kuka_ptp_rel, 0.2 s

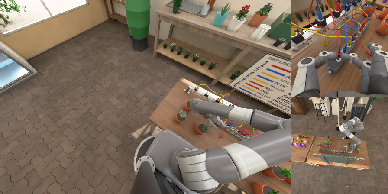R joints 44 73 55 129 95 -125 103, 541 -137 81, 40 -72 -56, -86 -51 5, 6, tips 0 -17 159, 30 93 177, 0 12 162, -30 93 177. Torso joints 746. Base. Head 35 61. Camera -6 194 857, 40 28 -87, 57 -82 0

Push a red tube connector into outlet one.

PTP_REL {A1 -0.98, A2 0.33, A3 -1.56, A4 -0.10, A5 -0.75, A6 -0.53, A7 2.11}
GRIP(0.0)
